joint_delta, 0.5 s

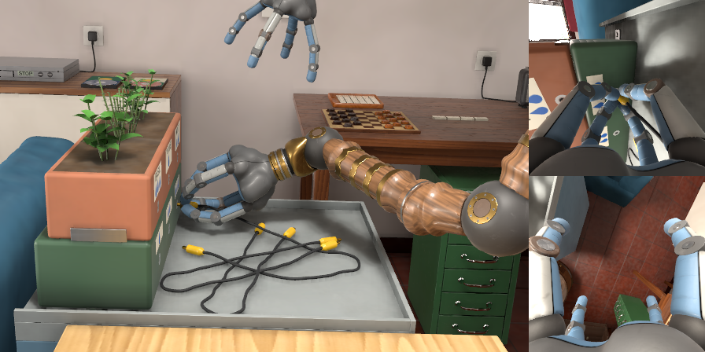R joints 62 83 -85 113 69 -87 152, 713 -341 289, 32 -5 -95, -22 -98 -2, 195, tips 0 -110 179, 109 0 179, 0 109 179, -109 0 179. L joints 33 28 -82 93 -33 -65 116, 813 48 53, 90 13 -41, -18 -74 -65, 8, tips 0 19 177, 9 2 171, -1 -9 172, -17 -3 175. Torso joints 362. Camera 495 1308 510, 13 -95 -30, -99 -14 3

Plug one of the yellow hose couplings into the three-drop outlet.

R499500500499500500500500i500500500 L495507508489503506503492t499487493i488492493m502514491r524508484
